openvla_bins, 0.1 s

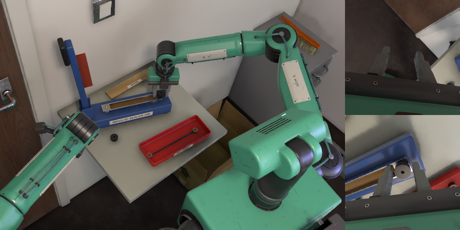R -46 -84 1458, -13 58 80, 99 -2 17, 36. L -345 125 1151, -52 42 74, 24 -76 60, 46. Base. Camera 1216, 12 -58 -80

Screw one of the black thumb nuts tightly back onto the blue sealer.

128 128 128 134 102 92 84 128 128 128 128 128 128 106 128 128 128
